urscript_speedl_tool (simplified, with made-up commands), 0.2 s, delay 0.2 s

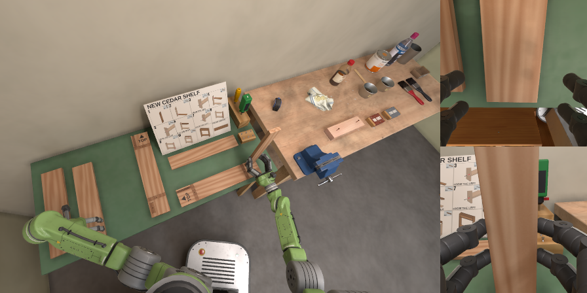R 281 914 384, -42 -1 91, 91 3 42, 43, tips 19 -31 146, 18 28 146, -18 29 146, -18 -30 146. L -446 946 40, 0 100 0, 92 0 40, 101, tips 18 58 146, 18 -58 147, -18 -58 147, -18 58 147. Base. Camera 1035, 10 90 43, 99 -11 0

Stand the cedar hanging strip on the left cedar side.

right: speedl(in_tool([0.000, 0.000, 0.000, 0.00, 0.00, 0.00]), a=5)
right: rq_move(198)
right: set_thumb([0.000, -0.015, 0.010])
right: set_index([0.000, 0.021, 0.018])
right: set_middle([0.000, 0.020, 0.015])
right: set_ring([0.000, -0.021, 0.010])
left: speedl(in_tool([0.000, 0.000, 0.000, 0.00, 0.00, 0.00]), a=5)
left: rq_move(50)
left: set_thumb([0.000, 0.000, 0.000])
left: set_index([0.000, 0.000, 0.000])
left: set_middle([0.000, 0.000, 0.000])
left: set_ring([0.000, 0.000, 0.000])
set_base([0.000, 0.000, 0.00])
